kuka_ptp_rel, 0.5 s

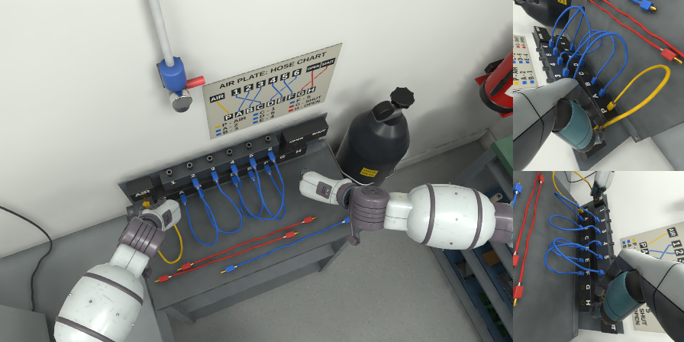R joints 70 55 -79 115 21 -51 16, 700 -196 957, 49 -34 -80, 62 78 5, 7, tips 21 38 154, 24 77 154, 9 54 92. L joints 71 50 -75 94 49 -45 -46, 799 269 915, 61 40 -68, -21 91 35, 0, tips 17 -45 152, 25 -72 155, 8 -55 79. Torso joints 546. Base. Camera 347 153 2059, 36 -17 -92, -37 -93 2

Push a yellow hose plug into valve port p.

L: PTP_REL {A1 0.32, A2 -0.86, A3 0.05, A4 -1.62, A5 0.60, A6 0.16, A7 -0.77}
